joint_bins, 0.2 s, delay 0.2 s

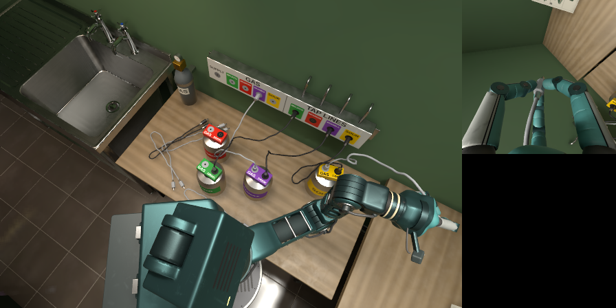R joints -20 57 130 -46 -93 -157, 592 46 630, 83 -8 -55, -41 60 -69, 12, tips 0 -13 149, 14 8 150, -12 7 149. Torso joints 728. Base. Camera 113 -41 1293, 1 41 -91, 100 -8 -2

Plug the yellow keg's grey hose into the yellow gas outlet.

120 130 129 118 128 129 73 128 128 128 128 128 128 128 128 128 128 128 128 128
